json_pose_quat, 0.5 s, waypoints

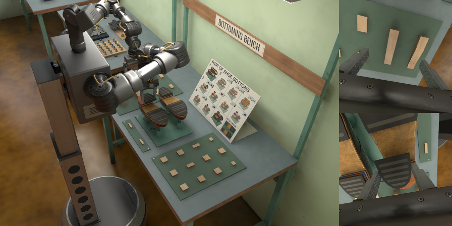R 378 25 180, 0 0 -100, -100 -5 0, 65. L 401 269 191, 0 0 -100, -100 -5 0, 108. Base. Camera -173 -1308 1315, 34 67 -66, 89 -45 0
{"right": {"position": [0.378, 0.025, 0.180], "rotation": [0.001, -0.723, 0.691, -0.001], "gripper": 0.065}, "left": {"position": [0.401, 0.269, 0.191], "rotation": [0.000, -0.723, 0.691, 0.001], "gripper": 0.108}, "base": [0.000, 0.000, 0.000]}

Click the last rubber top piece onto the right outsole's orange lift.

{"right": {"position": [0.366, 0.059, 0.165], "rotation": [0.004, -0.723, 0.690, 0.000], "gripper": 0.060}, "left": {"position": [0.401, 0.268, 0.191]}}
